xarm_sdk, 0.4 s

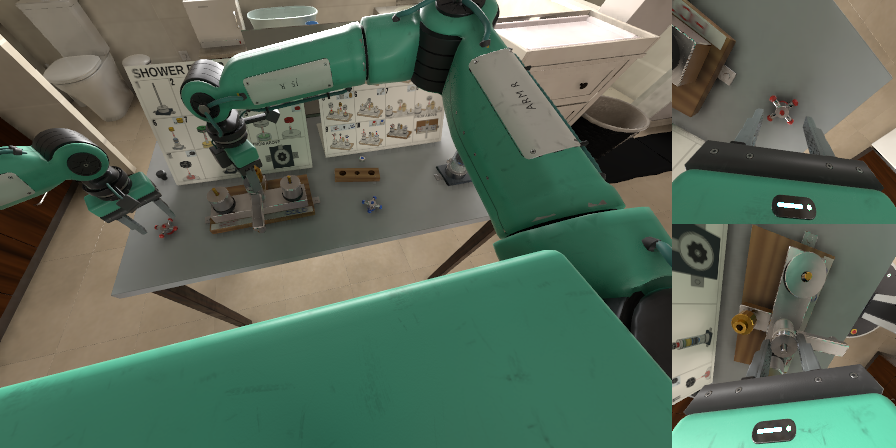R 537 95 121, 0 0 -100, -89 -45 0, 37. L 525 350 54, 0 0 -100, -48 88 0, 59. Base. Camera 123 -14 524, 52 -13 -85, -24 -97 0
right.set_servo_cartesian([536.5, 94.8, 121.1, -179.9, -0.1, -63.4])
right.set_gripper_position(288)
left.set_servo_cartesian([525.1, 350.0, 53.6, 180.0, 0.3, -151.6])
left.set_gripper_position(459)
base.move(0.0, 0.0, 0.0)

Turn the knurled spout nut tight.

right.set_servo_cartesian([537.0, 94.5, 121.6, -179.9, -0.4, -25.0])
right.set_gripper_position(404)
left.set_servo_cartesian([524.9, 349.7, 53.8, 180.0, 0.3, -151.6])
base.move(0.1, 0.0, 0.0)
